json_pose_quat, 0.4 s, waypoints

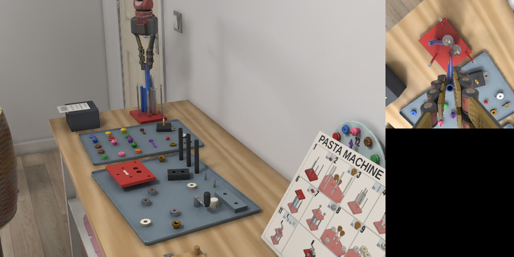R 777 133 226, 0 0 -100, 67 -74 0, 10. Base. Camera -209 -1566 745, 54 76 -37, 81 -58 -1
{"arm": {"position": [0.777, 0.133, 0.226], "rotation": [0.001, 0.933, 0.359, -0.003], "gripper": 0.010}, "base": [0.000, 0.000, 0.000]}

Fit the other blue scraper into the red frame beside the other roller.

{"arm": {"position": [0.776, 0.133, 0.170], "gripper": 0.006}}
